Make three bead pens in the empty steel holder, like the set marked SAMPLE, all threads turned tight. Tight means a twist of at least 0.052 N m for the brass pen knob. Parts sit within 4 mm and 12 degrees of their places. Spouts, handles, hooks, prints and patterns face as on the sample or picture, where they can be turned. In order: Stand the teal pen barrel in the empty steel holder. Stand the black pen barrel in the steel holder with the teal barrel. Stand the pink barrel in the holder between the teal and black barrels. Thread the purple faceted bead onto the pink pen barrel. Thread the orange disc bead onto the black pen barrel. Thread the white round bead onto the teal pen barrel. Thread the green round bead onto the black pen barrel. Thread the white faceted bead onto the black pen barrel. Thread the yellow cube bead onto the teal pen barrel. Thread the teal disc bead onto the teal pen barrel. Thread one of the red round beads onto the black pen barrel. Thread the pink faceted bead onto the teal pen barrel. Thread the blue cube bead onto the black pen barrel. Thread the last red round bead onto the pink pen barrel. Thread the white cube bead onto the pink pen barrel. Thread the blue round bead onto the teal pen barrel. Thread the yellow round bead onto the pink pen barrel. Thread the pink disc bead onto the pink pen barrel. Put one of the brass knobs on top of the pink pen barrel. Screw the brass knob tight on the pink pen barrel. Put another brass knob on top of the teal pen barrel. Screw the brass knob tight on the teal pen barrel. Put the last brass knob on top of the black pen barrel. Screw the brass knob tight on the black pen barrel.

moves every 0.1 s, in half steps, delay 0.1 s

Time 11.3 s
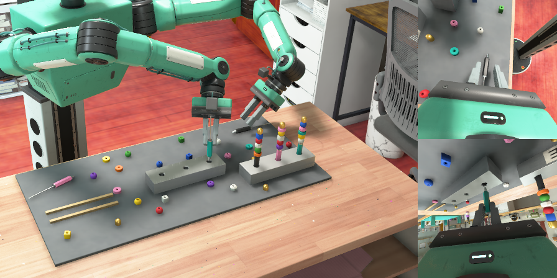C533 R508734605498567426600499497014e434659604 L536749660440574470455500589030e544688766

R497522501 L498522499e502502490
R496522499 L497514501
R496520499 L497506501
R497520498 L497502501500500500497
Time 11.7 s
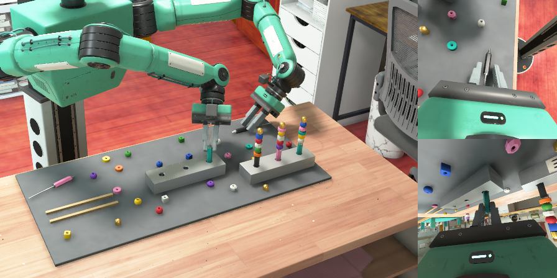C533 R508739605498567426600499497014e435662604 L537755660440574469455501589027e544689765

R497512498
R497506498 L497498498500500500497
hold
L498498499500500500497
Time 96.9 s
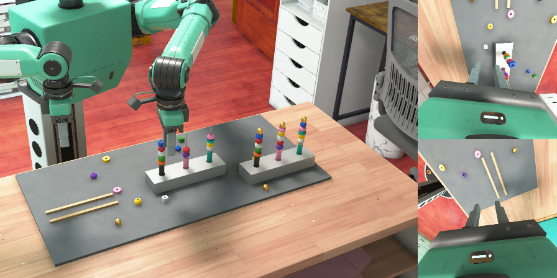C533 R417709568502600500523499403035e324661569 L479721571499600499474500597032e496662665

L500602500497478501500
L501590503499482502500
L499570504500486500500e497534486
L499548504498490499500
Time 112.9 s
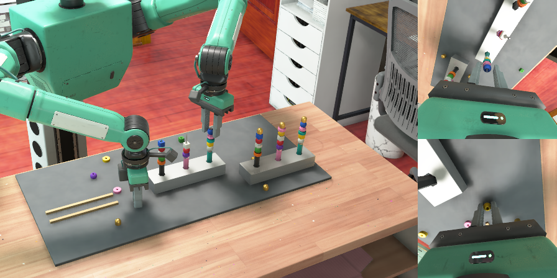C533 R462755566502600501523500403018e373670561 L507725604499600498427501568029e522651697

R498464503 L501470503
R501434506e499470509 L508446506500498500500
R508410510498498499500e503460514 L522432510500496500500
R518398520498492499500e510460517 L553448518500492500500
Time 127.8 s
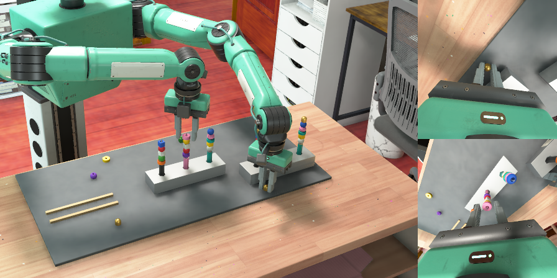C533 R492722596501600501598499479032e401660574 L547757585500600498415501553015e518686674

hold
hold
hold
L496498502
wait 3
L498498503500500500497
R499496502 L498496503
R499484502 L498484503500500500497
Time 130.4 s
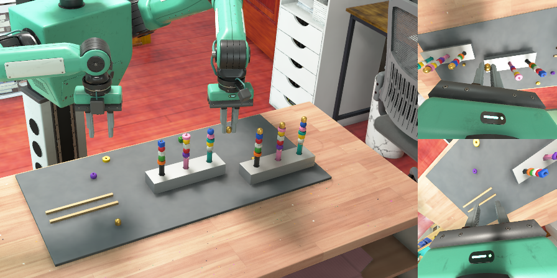C533 R438709575502600501600498507036e345662563 L516714591501600498402501483015e512649686

R493496500 L433494517500464500500
L430496517500464500500
L430496517500466500500
L441498515499470502500
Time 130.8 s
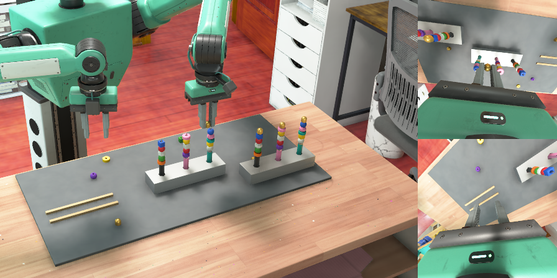C533 R436709574501600500600499508036e343662564 L502712593501600499410501457015e507642688

L455498512499476502500
L469498510500484500500
L480498508500490500500
L489498505500494500500
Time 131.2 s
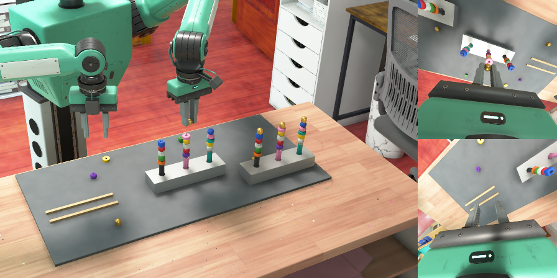C533 R436709574501600500600499508036e343662564 L492712596502600499419500441015e503637688

L495496504500492500500
L498498503500472500500
L501498503499444502500e479488492
L499498502499418502500e484494491
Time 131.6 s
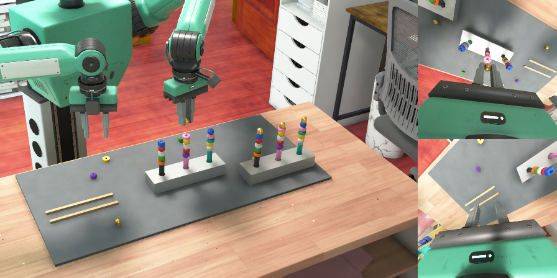C533 R436709574501600500600499508036e343662564 L490712596502600499426501432015e502636688

L498496503500402500500e498506492
L499500502500394500500e500508490
L501500503500392500500e500508490
L501498503500392500500e501510491
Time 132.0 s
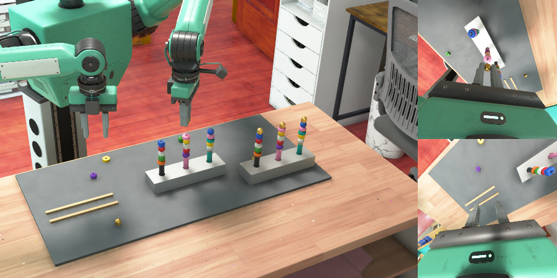C533 R436709574501600500600499508036e343662564 L490712595501600500486500401015e499635687

L501498503500390500500e497506491
L499498502500390500500
L499498502500394500500
L501498503500408500500
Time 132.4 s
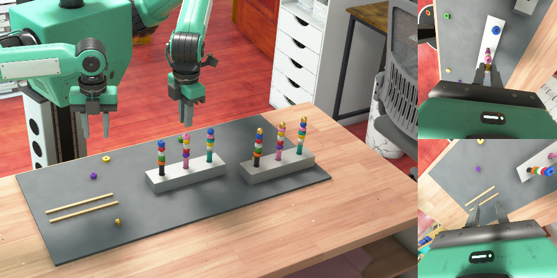C533 R436709574501600500600499508036e343662564 L490713595501600501563500422015e498634686

L501498503500428500500
L501498503500460500500
L502498504500486500500
hold
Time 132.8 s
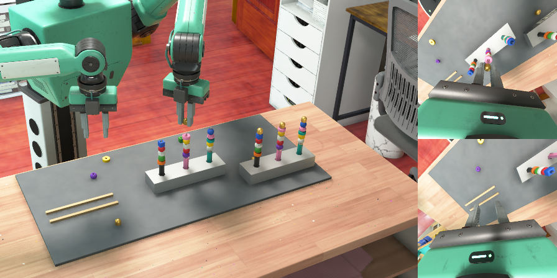C533 R436709574501600500600499508036e343662564 L490713595500600501593500464015e492631685

hold
hold
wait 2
R502498504
L501498506
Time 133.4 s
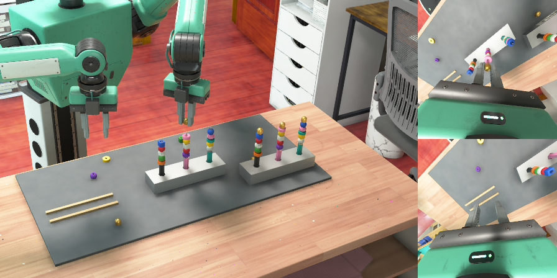C533 R436709574501600500600499508036e343662564 L490712595500600501594500465015e492631685

hold
hold
L501498503
R501500506503500499497 L501504503
R503502509507504500500 L501516503
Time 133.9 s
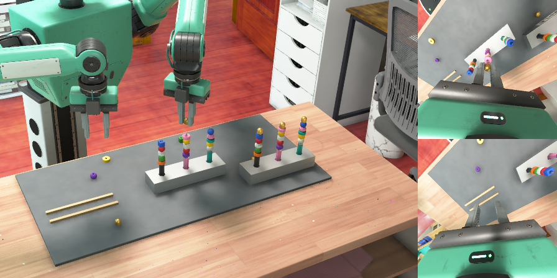C533 R436709574501600500600499508036e344662563 L490712595500600501594500465015e492631685

R507506517513508502497 L501524503
R512512525522512500500 L501526503
R516516530527516499497 L499524504
R519518533530520499500 L499520504
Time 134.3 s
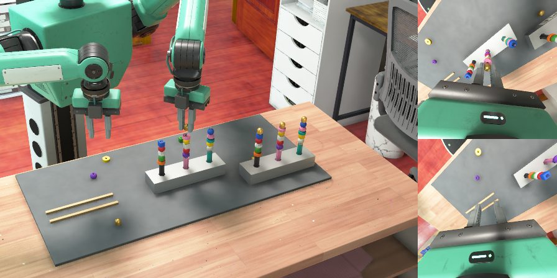C533 R438712578501599513600499501027e345664563 L490718595500600501594500465015e493632684

R518518534530520499500 L499514504
R519516535531518497500 L501508503
R519516533532518496500 L499504504497514501500
R520516531532520496500 L499504504500542500500
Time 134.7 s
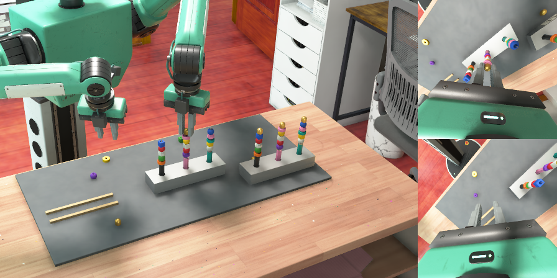C533 R442716584506593535599499487027e346669561 L490720595501600501593500464015e494633684

R522516532531520494500e497526493 L499504504500572500500
R522516532530518492500e496524495 L499504504500594500500
R522516532530518492500 L499504504500606500500
R523514530530520489500 L499504504500610500500
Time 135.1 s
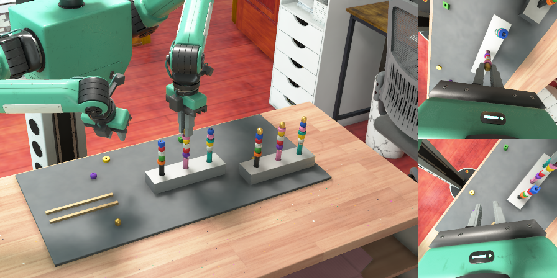C533 R447720591516582554596499473027e345675559 L490720595501600500559499419015e499636685

R523514530530520489500 L499504504500612500500
R521514529530520489500 L500504507500612500500
R522512528528518488500 L501504506500610500500e529532501
R524512529527518485500 L501504506500612500500
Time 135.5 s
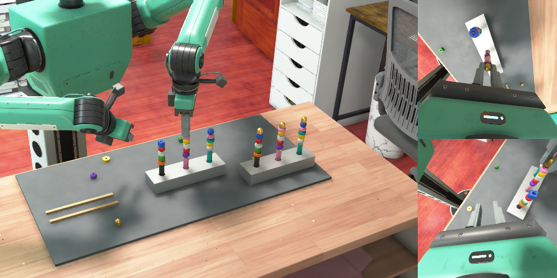C533 R452723596531567567591499459027e342683558 L490720596502600499482500402015e507643686

R524512529529518483500 L501504506500612500500
R523514526529520483500 L502504504500612500500
R523514526526520484500 L502504504500612500500
R525510524524522483500 L502504504500612500500e522534496
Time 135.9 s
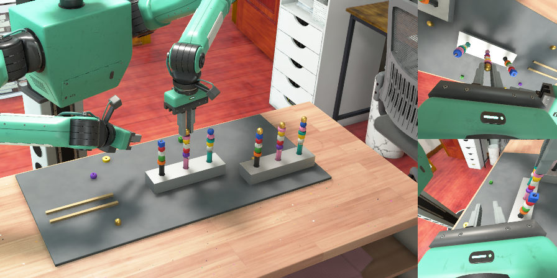C533 R457726602548547574584498446027e338692558 L490720596501600498415500447015e513649687

R525510524521524483500 L502502504500612500500
R524510522519526484500 L502502504501612498500
R525510517516530487500 L503502502500612500500
R524508514512534489500 L503502502500612500500e515532493
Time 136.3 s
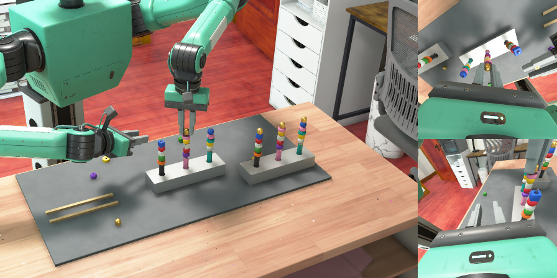C533 R462729606566529569573498431027e335700558 L491720596501600498403501526015e517655687

R521508512507534493500 L503502502500610500500
R520506509503536495500 L502502501500610500500
R520506506501536496500 L502502501501612498500
R518502503498536499500 L502502501501612498500e504526491
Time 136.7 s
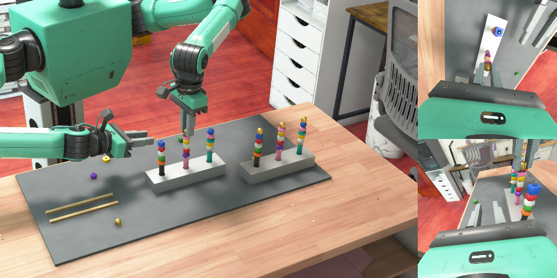C533 R467731607583522551552499415027e332704559 L491720596499600498452501588015e520661687

R516502501499538502500 L502502501500612500500
R516500501499538502500 L501502503500610500500
R518502503501536503500e545446492 L501502503500612500500
R516504501499536504500e549462493 L499502502500612500500
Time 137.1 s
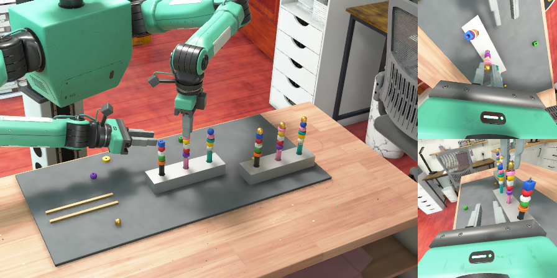C533 R471731607594522527527499404027e336694558 L491720595499600499532501595015e521666686

R513504499498538503500e559468495 L499502502500612500500
R513502499499538502500 L499502502500610500500
R514502500501538503500 L499502502501602498500
R512504501501538503500 L499502502500586500500e499512494
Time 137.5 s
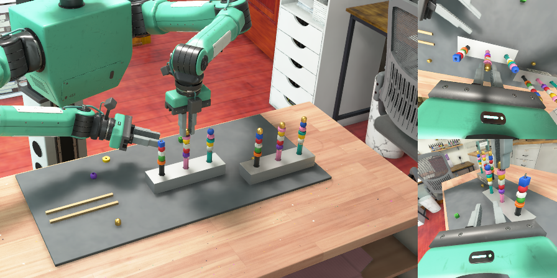C533 R474733607597524500500500400027e348687557 L491720595499600500591501542015e522670684

R512504501501538503500 L501502503500560500500
R512504501501536503500 L499502504500528500500
R515506496499536504500
R521510490501538503500
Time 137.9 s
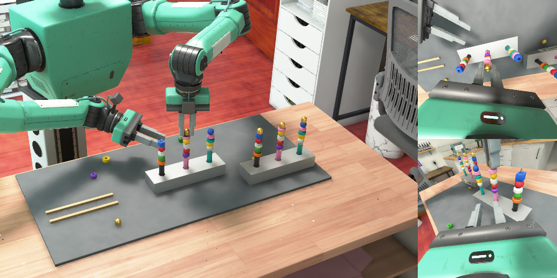C533 R476734606593527475474500404027e364686557 L491721595499600501600501508015e522671684

R529516483501534503500e588510517 L501502503
R535520478501528503500
R532520478501522503500
R523514484501514503500
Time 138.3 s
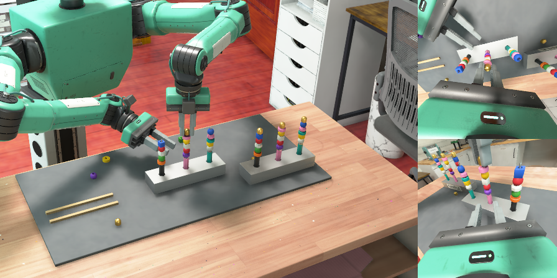C533 R483738602584529454452500412027e382688559 L491721595499600501600501508015e522672684

R514508490500508500500
R505504496500504500500
hold
R502498501
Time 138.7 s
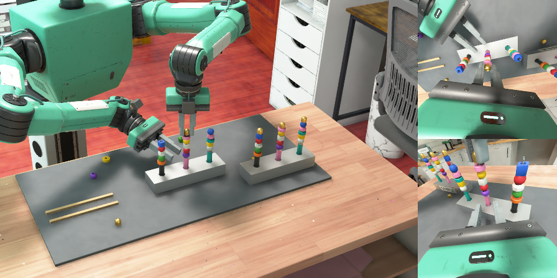C533 R485740600581530450447500415027e387690561 L491721595499600501600501508015e522672684

hold
hold
hold
R508502496 L501502503500472500510
R520506489 L499502504500440500507
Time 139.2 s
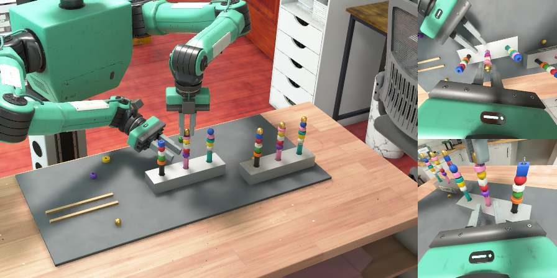C533 R486740600581530450447500415027e387690561 L491721595499600501600501508015e522672684

R530510484 L499500504500414500500
R531510483 L501496503498400499500e496482502
R526508487 L499496502498392499500
R518506491 L498496503500390500500
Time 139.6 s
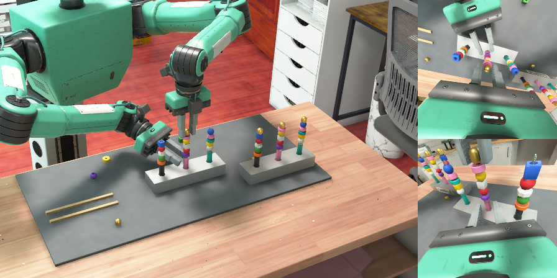C533 R491742596581530450447500415027e389691561 L491721595499600500579501561022e522669684

R509504497 L498496503499390502500
R503500499500500500473 L501496503499390502500e495480504
L499498504499390502500
R501498503 L498496503500390500500
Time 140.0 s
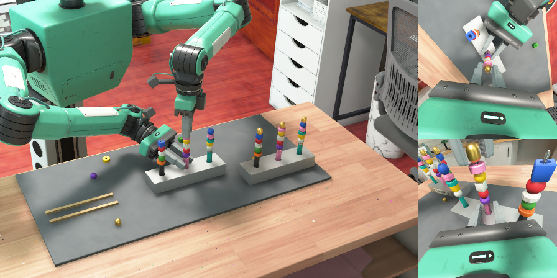C533 R494743595581530450447500415021e390691561 L491721595499600499509501600022e521665685

L498498503500390500500
L501496503498390499500e489476502
L501498503500388500500
L499496504499390502500
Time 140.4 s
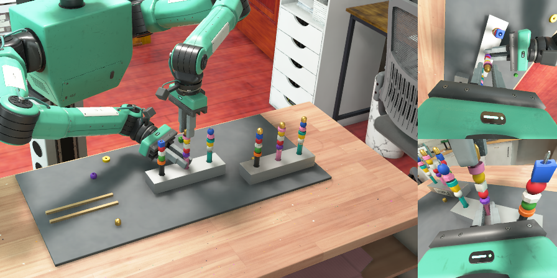C533 R494743595581530450447500415013e390691561 L491720595500600498433501574022e519660686

L499498504499392502500e486476500
L499496504498390499500
L499498504500388500500
L499498504500390500500
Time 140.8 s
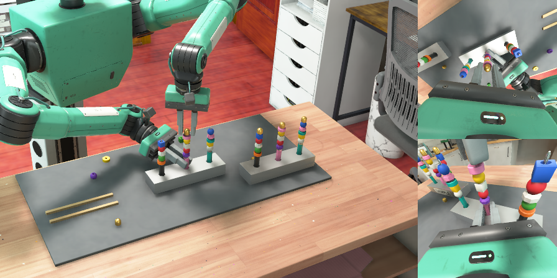C533 R494743595581530450447500415013e390691561 L491720595500600498400501502022e516654687

L501498503500390500500
L498498503500390500500e476474493
L499498504500390500500
L499496504500390500500
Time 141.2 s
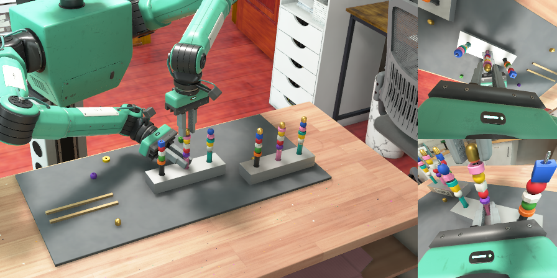C533 R494743595581530450447500415013e390691561 L491720596501600499431500428022e512648687

L499498504500390500500
L499498502500390500500e467474492
L501498503500390500500
L498498503498388499500
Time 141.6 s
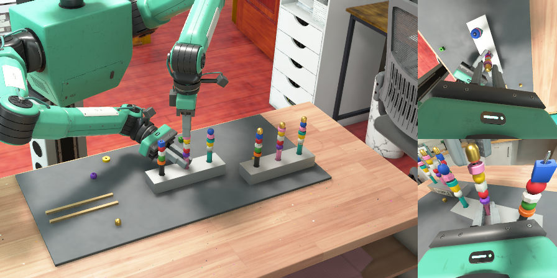C533 R494743595581530450447500415013e390691561 L491720596501600500505500400022e506642686

L499498504498388499500
L499498504500394500497
L499498502499408502500
L499498502500428500500
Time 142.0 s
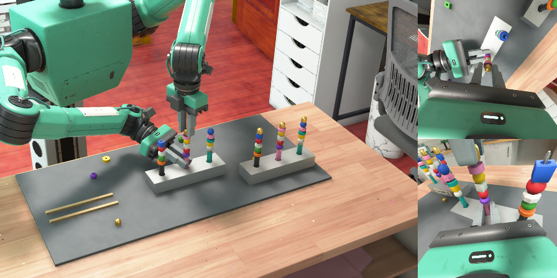C533 R494743595581530450447500415013e390691561 L491720596501600501576500435019e498636685

L501498503500458500500
hold
hold
L499498504500502500481
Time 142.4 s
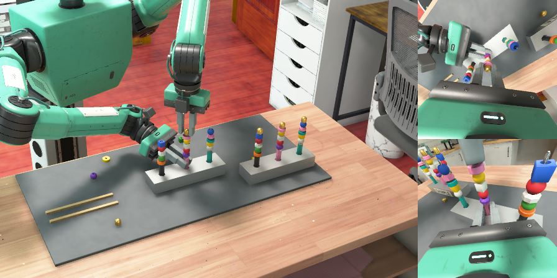C533 R494743595581530450447500415013e390691561 L491720596500600501594500466019e495634684

hold
hold
hold
hold
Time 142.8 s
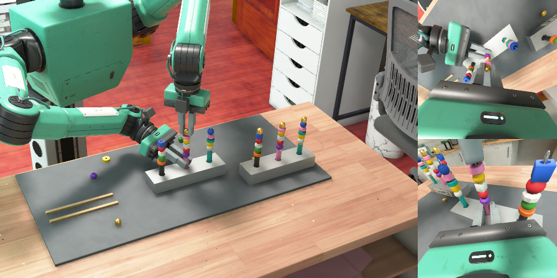C533 R494743595581530450447500415013e390692561 L491720596501600501594500465014e495634684

hold
L499498504500528500500
L499498504500558500500
L501500503500584500500
L501500503500602500500
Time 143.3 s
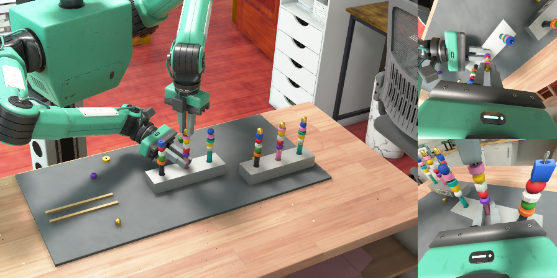C533 R494743595581530450447500415013e390692561 L491720596501600501580500440014e497635685

L501500503500610500500e534530500
L499500504500610500500
L499500504500610500500
L501502503500610500500
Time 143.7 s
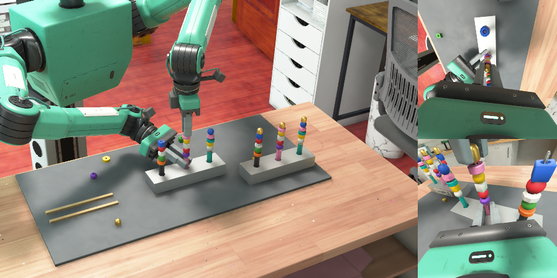C533 R494743595581530449447500415013e390691561 L491720596502600500511500401014e504640686

L501502503502608501500
L499502504502610501500
L499502504500610500500e524532500
L499502504500610500500
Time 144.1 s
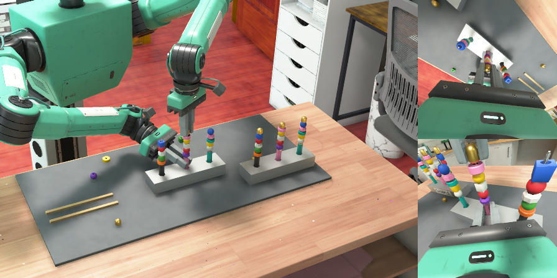C533 R494743595581530450447500415013e390691561 L491720595502600499435500424014e511647686

L499502504502610501500
L501502503502610501500
L501502503502610501500e518534495
L499502504502610501500
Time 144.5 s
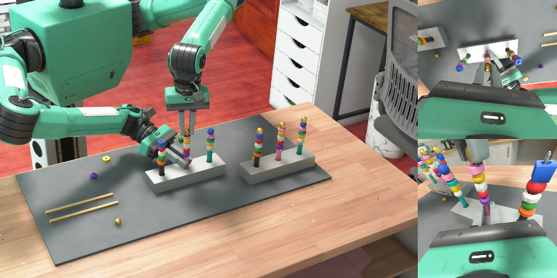C533 R494743595581530450447500415013e390691561 L491720595501600498400501495014e516653687

L499502504500610500500
L499502504500610500500
L501502503502610501500e508528491
L501502503503610499500
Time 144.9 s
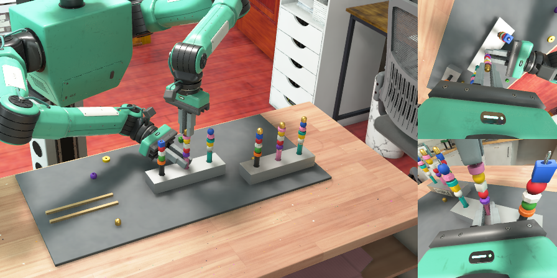C533 R494743595581530450447500415013e390691561 L491720595500600498428501570014e519660687

L499500504501612498500
L499500504500612500500
L501500503500610500500
L501500503501610498500e501522491
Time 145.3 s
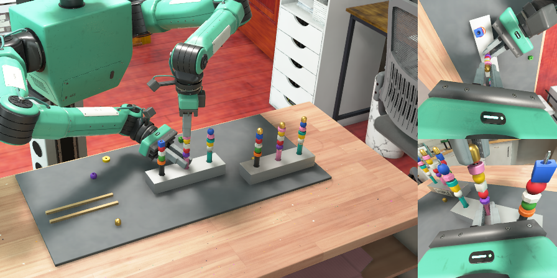C533 R494743595581530450447500415013e390691561 L490720595498600499503502600014e521665686

L501500503501610498500
L501500503501610498500
L501500503500610500500
L501500503500608500500e500516493
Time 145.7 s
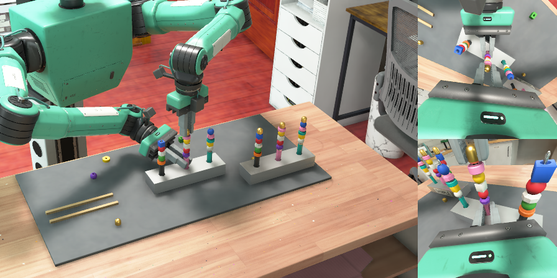C533 R494743595581530450447500415013e390691561 L490720596499600500575501566014e522669685

L501500503501592498500
L501500503499572497500
L501500503498542499500
hold
